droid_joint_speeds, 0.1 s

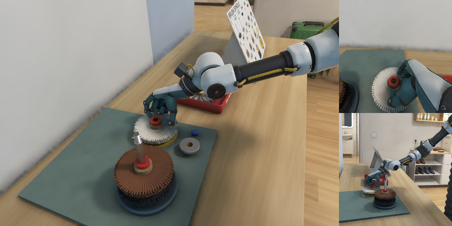R joints 1 42 67 39 -26 55, 460 -581 832, 46 32 -83, 57 -82 0, 29, tips 16 16 107, 16 77 108, 6 44 74, -10 40 66, -21 39 60. Torso joints 435. Base. Camera 513 -91 1250, -15 -77 -62, -97 24 -6

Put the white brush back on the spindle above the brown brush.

[0.10, -0.07, -0.13, 0.03, 0.02, -0.13, 0.77, 0.000, 0.010, -0.003, 0.003, -0.017, 0.002, 0.000, 0.000, 0.000, 0.000, 0.000, 0.000, 0.000, 0.000, 0.000, 0.000, 0.000, 0.000, 0.00]
